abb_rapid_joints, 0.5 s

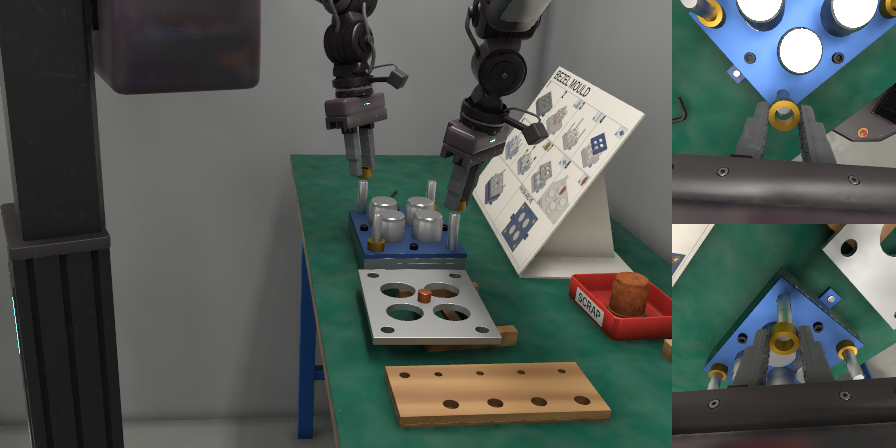R joints 92 27 -110 94 -64 9 41, 464 -64 120, -9 17 -98, -90 -43 1, 26. L joints 84 50 -102 118 -65 -12 90, 402 133 121, 8 -18 -98, -90 -43 0, 26. Torso joints 772. Base. Camera -188 -948 488, 42 83 -36, 90 -44 4
T_ROB_R: MoveAbsJ [91.8,27.5,-109.8,93.5,-63.7,9.0,41.0], vmax, fine, tool0;
T_ROB_R: g_MoveTo 25.8;
T_ROB_L: MoveAbsJ [83.8,50.2,-102.0,118.5,-65.3,-11.7,90.2], vmax, fine, tool0;
T_ROB_L: g_MoveTo 25.8;
Set_torso [772.2];
Set_base [0.0,0.0,0.0];

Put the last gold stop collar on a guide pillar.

T_ROB_R: MoveAbsJ [87.4,25.4,-112.7,89.3,-59.3,6.8,38.8], vmax, fine, tool0;
T_ROB_R: g_MoveTo 23.1;
T_ROB_L: MoveAbsJ [78.5,48.6,-104.5,113.9,-59.8,-15.6,85.5], vmax, fine, tool0;
T_ROB_L: g_MoveTo 22.9;
